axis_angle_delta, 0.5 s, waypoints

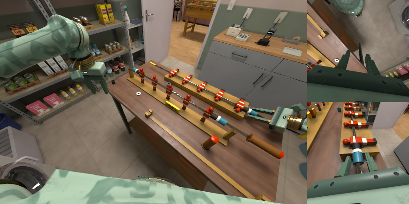R 503 -496 51, 62 60 -50, 77 -56 29, 42. L 423 278 212, -1 0 -100, -8 100 0, 45. Base. Head 7 50. Camera 131 9 521, 63 8 -77, 12 -99 0

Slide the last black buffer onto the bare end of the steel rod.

right position: -1.2 0.1 12.3; rotation: -0.49 0.18 0.85 0.3
left position: 0.0 0.0 0.0; gripper: 4.5
base: 0.0 0.0 0.0
head: 0.1 0.0
